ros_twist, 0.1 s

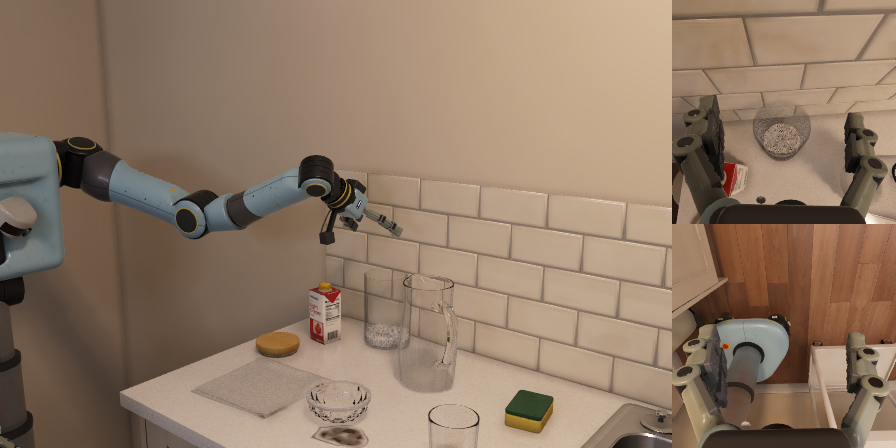R 515 -241 890, 0 0 -100, 0 -100 0, 104. L 648 598 1187, 8 80 -60, 99 -10 -1, 104. Camera 1573 -613 1537, -64 74 -22, 76 65 -1

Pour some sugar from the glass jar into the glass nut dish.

right_twist: {linear: {x: 0.001, y: 0.000, z: -0.084}, angular: {x: 0.00, y: 0.00, z: 0.00}}
right_gripper: {position: 0.104}
left_twist: {linear: {x: -0.002, y: -0.002, z: -0.077}, angular: {x: 0.00, y: 0.00, z: 0.00}}
left_gripper: {position: 0.104}
